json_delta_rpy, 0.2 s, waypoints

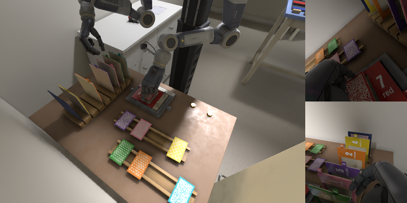R 430 -191 178, -10 58 -81, 99 10 -5, 16, tips 15 31 124, 24 63 125, 6 62 125, -10 41 66, -21 38 59. L 393 82 48, 0 0 -100, -99 -11 0, 57, tips 15 2 124, 15 -97 126, 6 -43 68, -10 -41 61, -22 -40 55. Base. Camera 742 383 571, -48 -38 -79, -63 77 1

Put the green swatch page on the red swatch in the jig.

{"right": {"position": {"x": -0.5, "y": 0.3, "z": -1.1}, "rotation": {"roll": -0.1, "pitch": 0.1, "yaw": 0.0}, "thumb": {"thumb_x": 0.1, "thumb_y": -0.4, "thumb_z": 0.0}, "index": {"index_x": 0.0, "index_y": 0.5, "index_z": 0.0}, "middle": {"middle_x": 0.0, "middle_y": 0.1, "middle_z": 0.0}, "ring": {"ring_x": 0.0, "ring_y": 0.1, "ring_z": -0.1}, "little": {"little_x": 0.8, "little_y": 0.1, "little_z": -0.4}}, "left": {"position": {"x": 0.2, "y": -0.1, "z": 0.0}, "grip": 0.56, "thumb": {"thumb_x": 0.2, "thumb_y": -2.6, "thumb_z": 0.3}, "index": {"index_x": 0.0, "index_y": 2.0, "index_z": 0.6}, "middle": {"middle_x": 0.0, "middle_y": 0.0, "middle_z": 0.5}, "ring": {"ring_x": -0.1, "ring_y": 0.5, "ring_z": 0.4}, "little": {"little_x": 0.3, "little_y": 0.6, "little_z": 0.3}}}
